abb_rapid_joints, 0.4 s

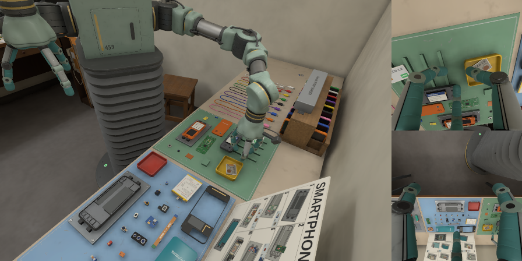R joints 106 49 -74 118 -120 140 111, 390 -229 314, 0 0 -100, 0 100 0, 142, tips 0 -82 147, 71 41 147, -71 41 147. L joints 83 37 -93 69 -120 95 -37, 606 284 48, 2 -4 -100, 77 -64 4, 40, tips 0 28 146, 24 -14 146, -24 -14 146. Torso joints 346. Base. Camera 981 -130 584, -66 38 -65, 45 89 6
T_ROB_R: MoveAbsJ [106.4,48.6,-73.8,117.8,-120.4,140.5,110.6], vmax, fine, tool0;
T_ROB_R: g_MoveTo 142.1;
T_ROB_R: Set_thumb [0.0,-81.8,146.7];
T_ROB_R: Set_index [70.7,40.8,146.7];
T_ROB_R: Set_middle [-70.7,40.8,146.7];
T_ROB_L: MoveAbsJ [83.3,37.1,-93.0,68.6,-119.7,94.7,-36.8], vmax, fine, tool0;
T_ROB_L: g_MoveTo 40.3;
T_ROB_L: Set_thumb [0.0,28.2,146.1];
T_ROB_L: Set_index [24.4,-14.3,146.4];
T_ROB_L: Set_middle [-24.2,-13.9,146.5];
Set_torso [345.8];
Set_base [0.0,0.0,0.0];

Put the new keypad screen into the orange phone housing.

T_ROB_R: MoveAbsJ [106.4,48.5,-73.8,117.7,-120.4,140.5,110.5], vmax, fine, tool0;
T_ROB_L: MoveAbsJ [82.8,51.5,-93.3,77.3,-117.4,89.7,-52.6], vmax, fine, tool0;
T_ROB_L: g_MoveTo 40.1;
T_ROB_L: Set_thumb [0.0,28.3,146.1];
T_ROB_L: Set_index [24.6,-14.3,146.3];
T_ROB_L: Set_middle [-23.8,-14.3,146.4];
Set_base [0.1,-0.1,0.0];
